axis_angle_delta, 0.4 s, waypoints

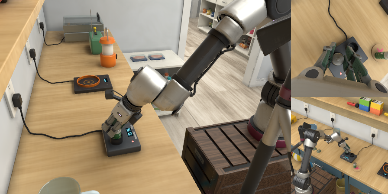R 323 568 91, 39 35 -85, 66 -75 0, 32. Camera -301 655 596, 81 -26 -52, -28 -96 4

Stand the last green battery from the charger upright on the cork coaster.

position: 0.3 -0.1 4.5; rotation: 0.86 -0.33 -0.40 0.1; gripper: 2.2
